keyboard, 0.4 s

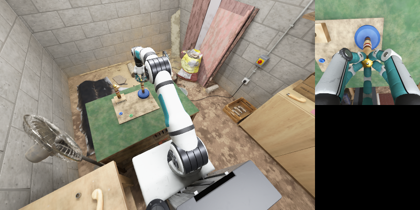R -137 689 769, 0 100 -1, 86 -1 -50, 20, tips 0 -18 145, 17 -6 146, 10 14 145, -11 15 145, -18 -6 145. Base. Camera 895, 0 81 59, 100 0 0

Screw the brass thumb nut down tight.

> f1 e23 z3 thumb 0 -6 2 index 7 -3 3 middle 5 7 3 ring -4 8 4 little -6 -2 2
